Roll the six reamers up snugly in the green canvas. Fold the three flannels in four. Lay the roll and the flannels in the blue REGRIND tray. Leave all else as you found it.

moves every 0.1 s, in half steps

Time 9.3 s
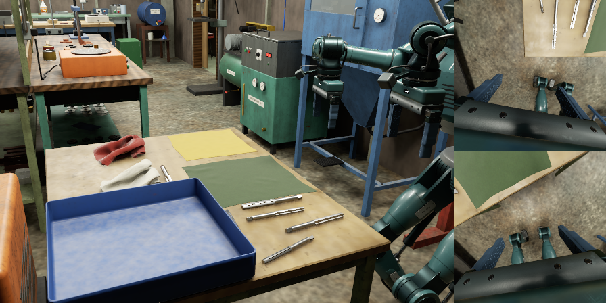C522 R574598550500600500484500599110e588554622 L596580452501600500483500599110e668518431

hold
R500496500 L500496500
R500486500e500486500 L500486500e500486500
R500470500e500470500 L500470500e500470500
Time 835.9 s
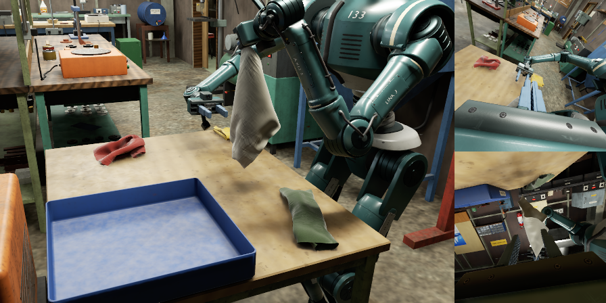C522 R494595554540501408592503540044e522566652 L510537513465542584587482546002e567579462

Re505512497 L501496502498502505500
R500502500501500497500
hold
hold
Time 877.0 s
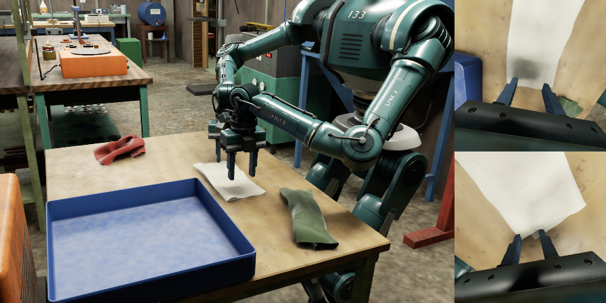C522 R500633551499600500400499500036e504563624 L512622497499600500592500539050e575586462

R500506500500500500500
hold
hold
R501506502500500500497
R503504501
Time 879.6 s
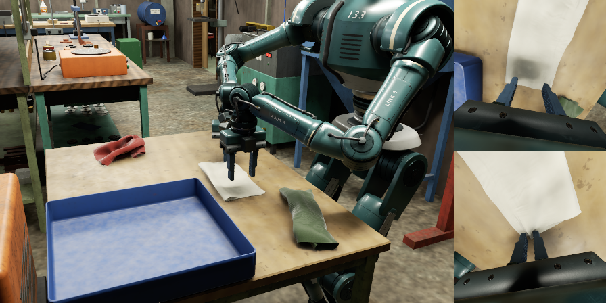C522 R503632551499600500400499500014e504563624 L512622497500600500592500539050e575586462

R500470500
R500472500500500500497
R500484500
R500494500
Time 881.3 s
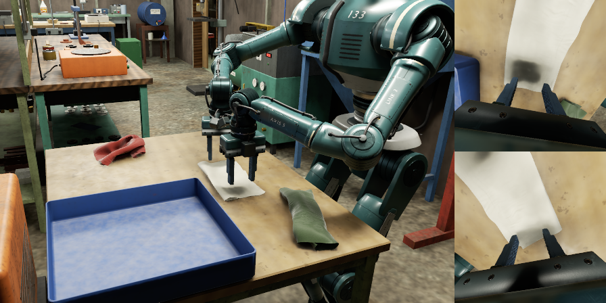C522 R495627541500600500400500496050e501561616 L512625497500600501592500539050e575585460

R487510482 L500522500
R494518492500498500500 L500524500497500499500
R498522496 L500524500
R499520498 L501522502
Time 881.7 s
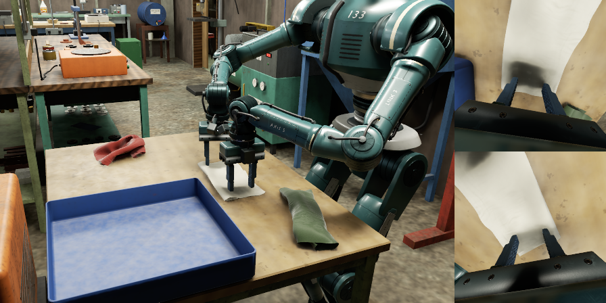C522 R494630539500600500400500494050e501563613 L512630497500600499592500539050e576586461

R500512500 L501516502
R501506502 L500508500
R500504500 L500504500
hold
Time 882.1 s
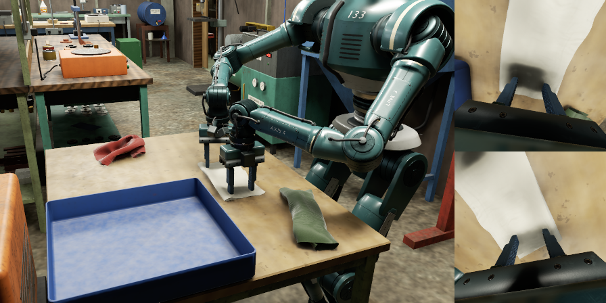C522 R494632539500600500400500494050e502564612 L512632497500600499592500539050e576586461

R500500500
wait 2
R500502500
R500504500 L499502498
R500504500 L499504498
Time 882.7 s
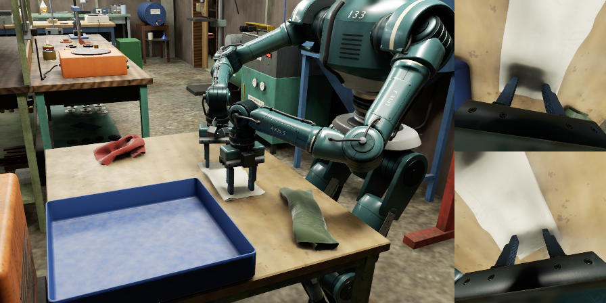C522 R494632540500600500400500494050e502564612 L512632497500600499592500539050e576586461

R500504500 L500506500
R500504500
L500504500
hold
R500504500
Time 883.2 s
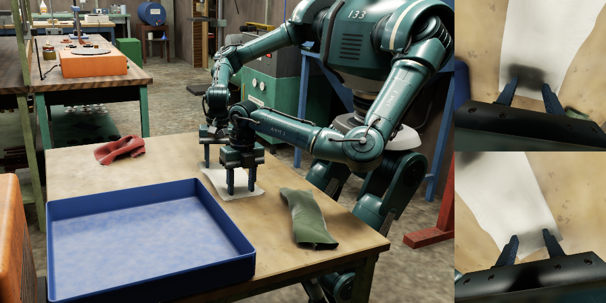C522 R494632539499600500400499494050e502564612 L512633497500600499592500539050e576586462

hold
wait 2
R500500500 L500500500
R501496502 L500496500
R499486503500498500500 L500486500
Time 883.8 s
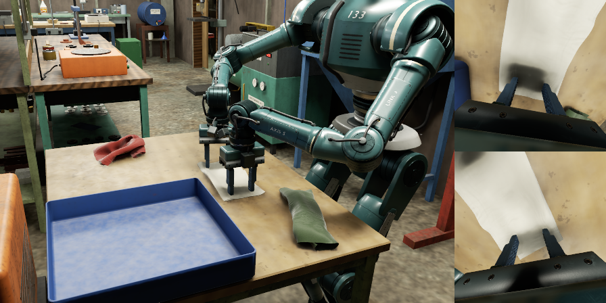C522 R494632540500600500400500494050e502564612 L512632497500600499592500539050e576586462

R499476503500494500500 L500476500
R498478505500484500500 L500478500
R498486510500474500500 L500486500
R498494514499466498500
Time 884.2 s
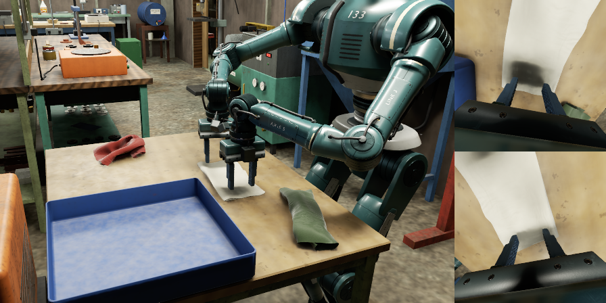C522 R493628541499600500401499483050e501561614 L512629497500600499592500539050e575585461

R498498514499464498500
R499500516500462500500
R501500515502462499500
R498500514502464499500
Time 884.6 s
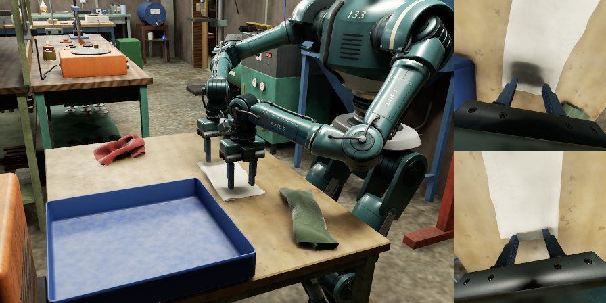C522 R493628545500600501411500454050e501560617 L512628497500600499592500539050e575585461

R497500513500470500500
R499500507500480500500
R500500504500488500500
hold
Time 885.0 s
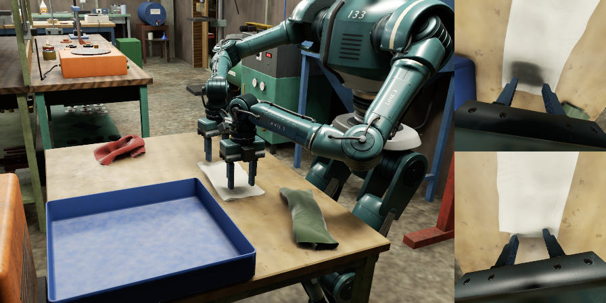C522 R493628546500600501419500442050e501559619 L512629497500600499592500539050e575585461

hold
hold
R502502499500500500518
R502504499498500501500
R502506499
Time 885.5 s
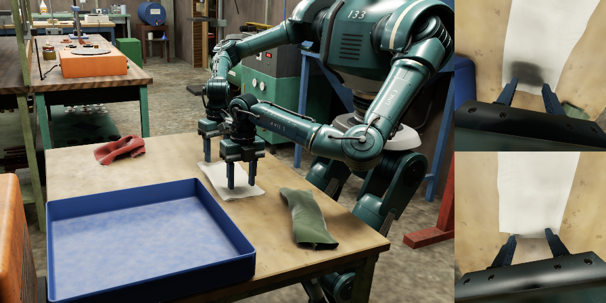C522 R493628546500600500419499442064e501559619 L512629497500600499592500539050e575585461

R500504500
hold
hold
R500502500
R500504500
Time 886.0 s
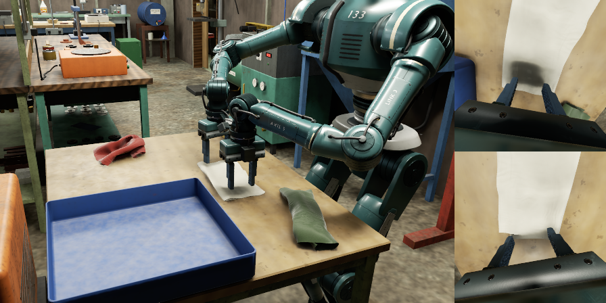C522 R493629546500600500419499442068e501559619 L512629497500600499592500539050e575585461

R500508500
R498512501
R499514503
R499512503
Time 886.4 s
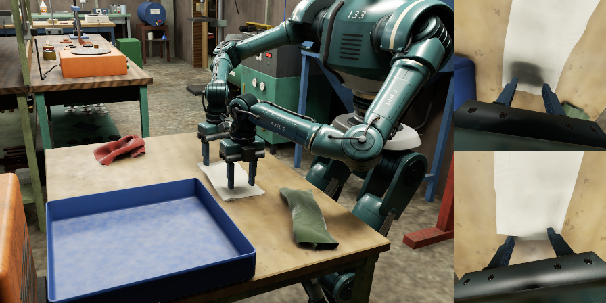C522 R493631546500600500419500442068e501560619 L512629497500600499592500539050e575585461

R501508502
R500504500
R500502500
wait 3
R500502500
R500504500
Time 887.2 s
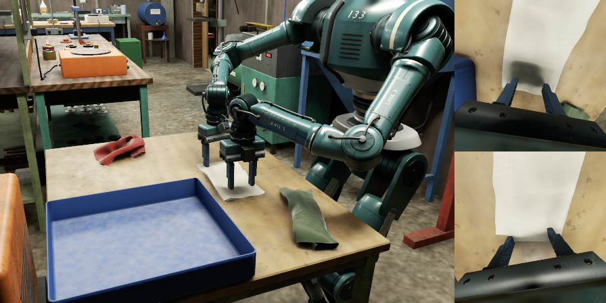C522 R493632546500600500419499442068e502561619 L512629497500600499592500539050e575585461

R500506500
R500506500
hold
R500508500
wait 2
R500506500499500498526
hold
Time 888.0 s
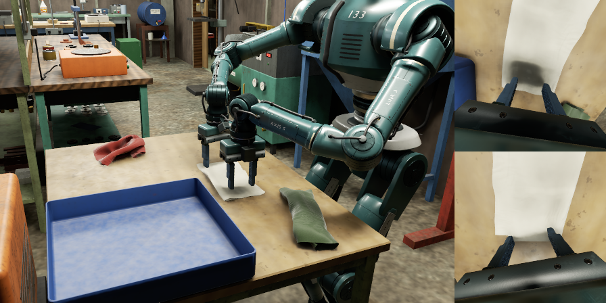C522 R493632546500600499419499442072e502561619 L512629497500600499592500539050e575585461

R498504501
hold
hold
R500506500502500499500
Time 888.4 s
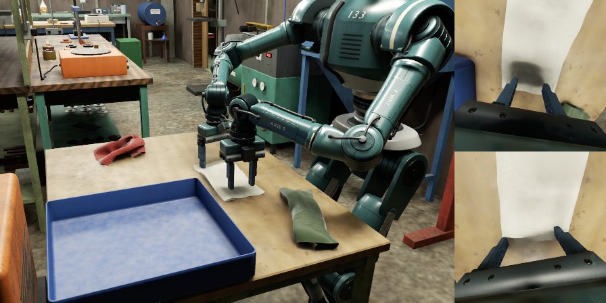C522 R493632546500600499419499442093e502561619 L512629497500600499592500539050e575585461

R498504501
R497504499
R496506497
R496506497
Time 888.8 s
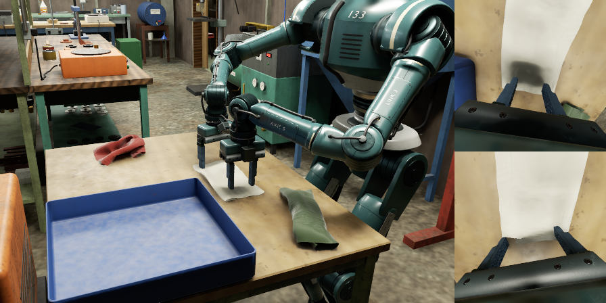C522 R492632546499600499419499442093e502561618 L512628497500600499592500539050e575585461

R495504498
R495504498
R496504496
R496506497
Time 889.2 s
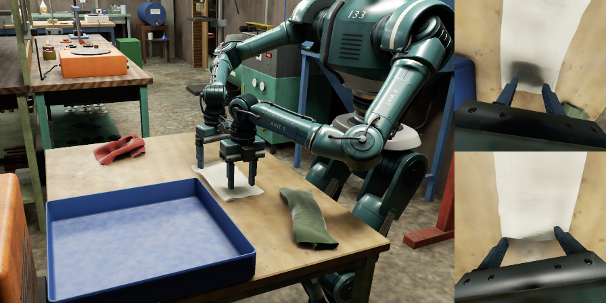C522 R491632545499600499419499442093e501561618 L512628497500600499592500539050e575585461

R496506497
R496504497
R496504497
R497506499
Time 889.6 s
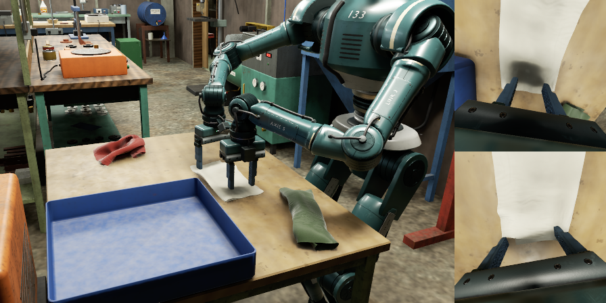C522 R490632544499600499419499442093e501561617 L512628497500600499592500539050e575585461

hold
hold
R500504500
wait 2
R500502500
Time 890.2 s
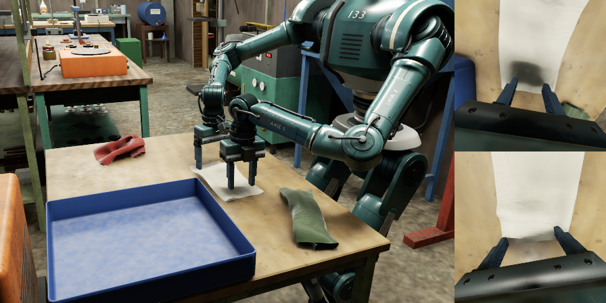C522 R490632544499600499419499442093e501561617 L512628497500600499592500539050e575585461

R501502502
R501496502
R501490502
R500486500
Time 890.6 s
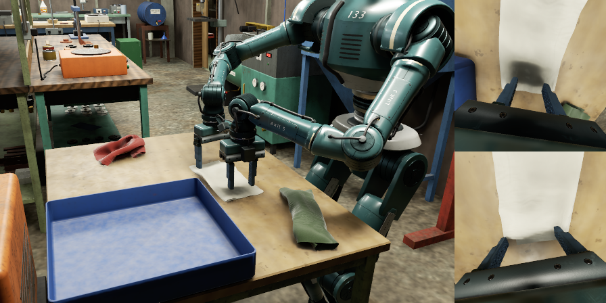C522 R490631544500600500419500442094e501561617 L512629497500600499592500539050e575585461

R500484500
R500488500
hold
R499498498
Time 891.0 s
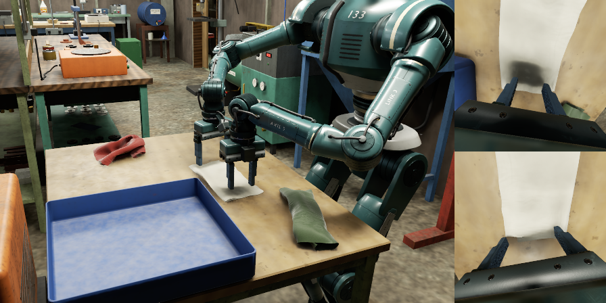C522 R490629544500600500419500442094e501560617 L512628497500600499592500539050e575585461

hold
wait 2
R500500500500502500493
R500500500500504500500
R498500496500510500500
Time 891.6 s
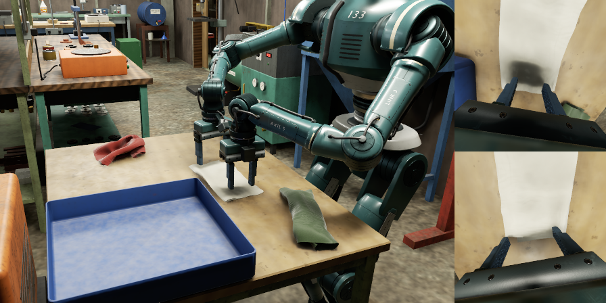C522 R490629544500600500418500443087e501560617 L512629497500600499592500539050e575585461

R498500492500516500493 L499502503500498500500
R497502490500522500500 L497502504500496500500
R497502490500526500493 L497502504500496500500
R498502487500528500500 L498502501500496500500
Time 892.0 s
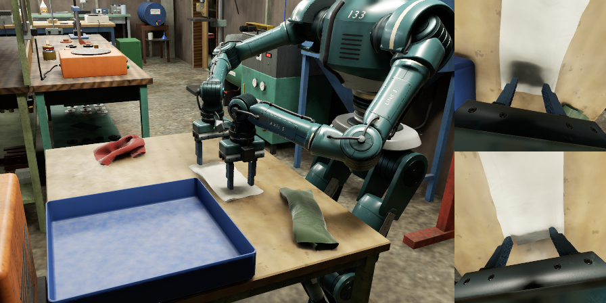C522 R490629542500600500410500456073e501561615 L511629498500600499591500541050e575586462

R497500486501528502493 L498502501500496500500
R497500486501528502500 L499502503500496500500
R498500487500528500493 L499502503
R499502489500526500500 L499502503500496500500
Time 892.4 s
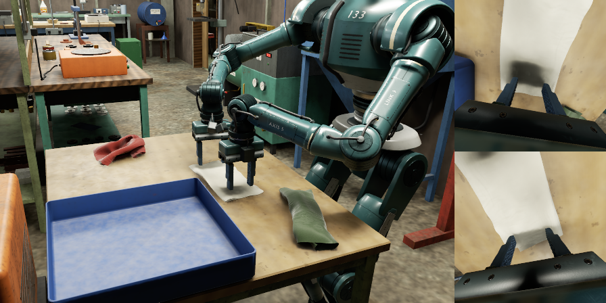C522 R489629540500600500404500473061e501562612 L511629498500600499590500544050e575586462

R497502490500524500493 L498504501
R498504492500518500500 L498506501
R497506495500512500500 L498508501502498499500
R498508496500508500500 L499508503
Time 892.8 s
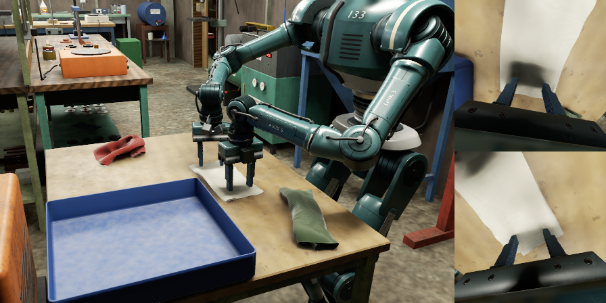C522 R489630538500600500401500489051e501564610 L511630498500600500589500545050e575586463

R499508498 L501510502
R500508500 L500510500
R501508502 L499508498
R500506500500500500497 L500504500
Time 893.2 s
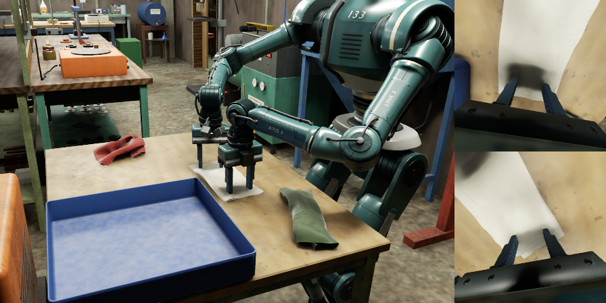C522 R489632538500600500400500491051e502564610 L511632498500600500589499546050e575587463

R500502500500500500496
R500500500500500500508 L500500500
hold
hold
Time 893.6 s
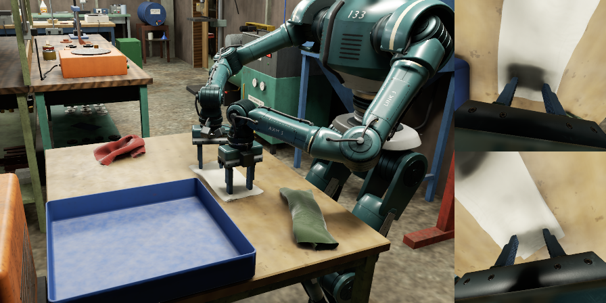C522 R489632538500600500400500492049e502564610 L511633499500600500589499546050e575587463

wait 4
R500502500 L500502500
R500504500 L500504500
hold
R500504500 L500504500
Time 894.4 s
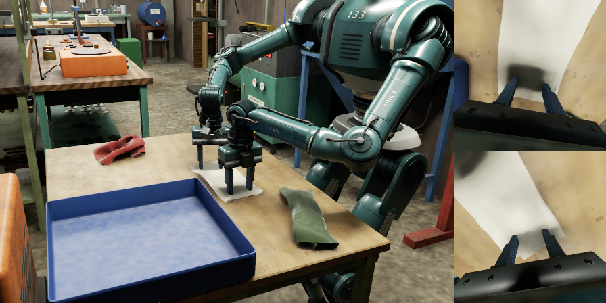C522 R489632538500600500400500492049e502565610 L511633498500600500589500546050e575587463

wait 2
L500502500
hold
R500504500500498500500 L501502502
R500504500500496500500 L503502505500496500500
R497502504500490500500 L508504512500490500500
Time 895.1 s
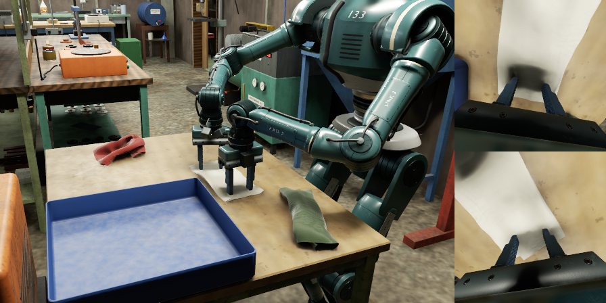C522 R489632538499600500400499490049e502565610 L511633499500600500588500547050e575587463

R496502504499484498500 L516504519500484500500
R493504508499478498500 L522502527500480500500
R491504509500474500500 L525502532500476500500
R491504509500472500500 L526504534500472500500
